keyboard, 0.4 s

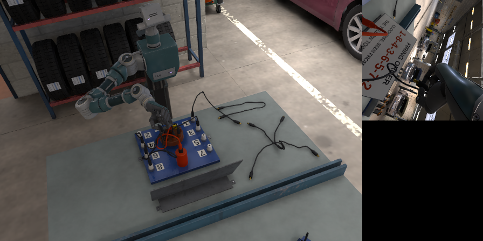R -179 960 981, -5 29 -95, 100 -3 -7, 3, tips 20 35 107, 19 61 108, 6 46 62, -10 43 55, -22 42 51. Base. Camera 1283, -6 68 73, 100 9 0

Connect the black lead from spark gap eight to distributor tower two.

> a1 f1 s2 x3 B -21 14 0.0
